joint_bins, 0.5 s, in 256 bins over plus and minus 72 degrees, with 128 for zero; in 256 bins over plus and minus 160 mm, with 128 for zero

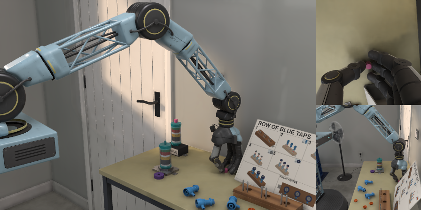R joints 10 64 2 74 -3 41 7, 863 -127 754, 2 0 -100, 97 -24 2, 12, tips 0 -18 175, 30 7 177, 0 17 178, -30 8 177. Torso joints 522. Camera -224 -1079 1387, 60 76 -25, 78 -62 -2

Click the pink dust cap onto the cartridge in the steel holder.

127 123 128 133 128 128 129 0 128 128 128 128 128 128 128 126 128 128 128 128 128
